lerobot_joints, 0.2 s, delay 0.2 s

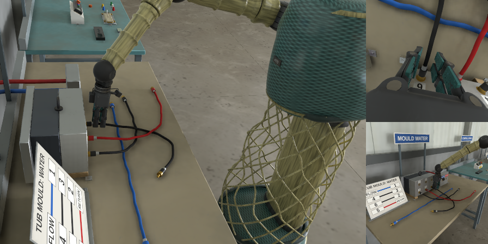R joints 102 12 40 69 -60 -49 43, 927 -78 74, 10 0 -99, 1 100 0, 32. Torso joints 768. Camera 1036 1191 925, -30 -78 -54, -95 28 12
{"j1.pos": 102.2, "j2.pos": 12.0, "j3.pos": 39.7, "j4.pos": 68.9, "j5.pos": -60.2, "j6.pos": -48.6, "j7.pos": 43.1, "grip.pos": 29, "t1.pos": 767.7}

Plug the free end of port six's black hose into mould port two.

{"j1.pos": 107.4, "j2.pos": 11.3, "j3.pos": 39.0, "j4.pos": 77.2, "j5.pos": -61.0, "j6.pos": -47.5, "j7.pos": 43.5, "grip.pos": 29, "t1.pos": 767.7}
